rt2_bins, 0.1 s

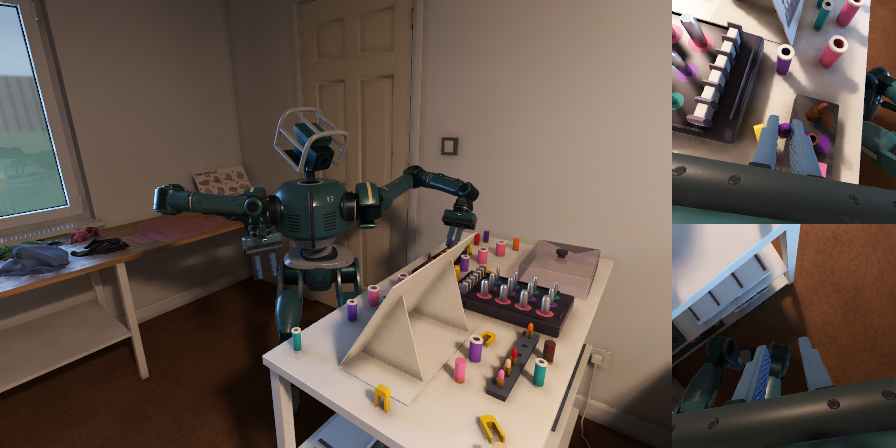R 376 -141 131, 19 8 -98, 41 -91 0, 33. L 207 494 132, 47 -42 -78, -67 -74 0, 14. Base. Camera 1420 26 603, -95 4 -30, 6 100 -3

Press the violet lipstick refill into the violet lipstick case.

0 128 128 128 128 128 128 178 128 128 128 128 128 128 238 140 116 137
